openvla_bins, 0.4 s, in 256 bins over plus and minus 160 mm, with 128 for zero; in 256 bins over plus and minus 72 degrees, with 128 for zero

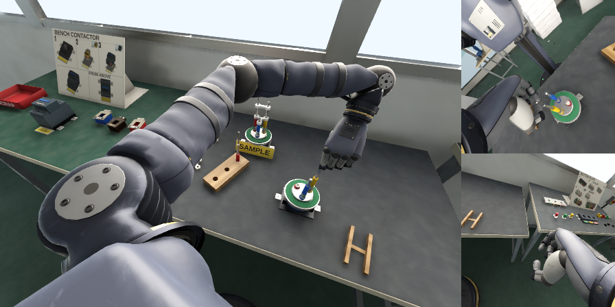R 495 383 141, -17 52 84, 76 -48 45, 11, tips 17 28 106, 18 66 108, 6 43 74, -10 40 66, -21 39 59. L 252 33 527, 1 69 72, 57 -60 56, 0, tips 18 -37 106, 19 -53 109, 7 -45 63, -10 -43 56, -22 -42 51. Base. Head 50 47. Camera 606, 0 -68 -73

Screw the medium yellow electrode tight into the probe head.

128 128 128 128 128 128 29 128 128 128 128 128 128 128 128 128 128 128 128 128 128 128 127 128 128 128 157 159 0 128 128 128 128 128 128 128 128 128 128 128 128 128 128 128 128 128 128 128 128
